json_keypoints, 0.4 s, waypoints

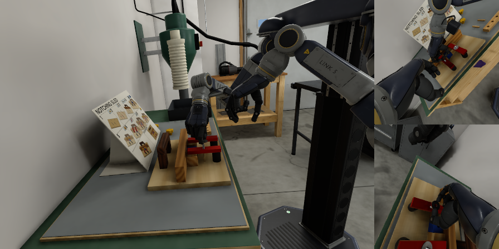R 522 -59 110, 1 2 -100, 60 80 2, 12, tips 17 27 107, 18 64 108, 6 45 63, -10 43 56, -22 42 51. L 423 58 216, 0 0 -100, -76 64 0, 38, tips 15 -20 124, 24 -73 125, 7 -73 125, -10 -40 66, -21 -39 60. Base. Camera 775 545 417, -30 -90 -33, -93 35 -11
{"right": {"points": [519.9, -61.5, 229.5, 512.0, -72.1, 109.2, 531.3, -46.7, 109.9], "thumb": [17.2, 27.5, 107.3], "index": [18.1, 63.7, 108.0], "middle": [6.2, 44.9, 63.0], "ring": [-10.0, 42.5, 56.2], "little": [-21.7, 42.2, 51.1]}, "left": {"points": [422.3, 57.7, 335.9, 400.4, 76.9, 215.9, 444.8, 39.5, 215.9], "thumb": [15.0, -20.0, 124.1], "index": [24.0, -73.2, 125.4], "middle": [6.7, -73.1, 125.4], "ring": [-9.9, -40.0, 66.0], "little": [-21.4, -39.4, 59.7]}, "base": [0.0, 0.0, 0.000]}

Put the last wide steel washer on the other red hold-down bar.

{"right": {"points": [519.5, -60.3, 224.6, 515.6, -65.2, 104.3, 527.6, -49.2, 105.0], "thumb": [18.1, 35.7, 102.9], "index": [20.0, 53.7, 103.6], "middle": [6.2, 44.9, 63.2], "ring": [-10.4, 42.0, 56.5], "little": [-21.3, 42.2, 51.0]}, "left": {"points": [422.2, 57.5, 336.0, 400.1, 76.9, 216.1, 445.0, 39.1, 216.0], "thumb": [15.1, -20.1, 124.1], "index": [23.9, -73.2, 125.3], "ring": [-9.9, -40.3, 65.8], "little": [-20.8, -39.2, 59.0]}}
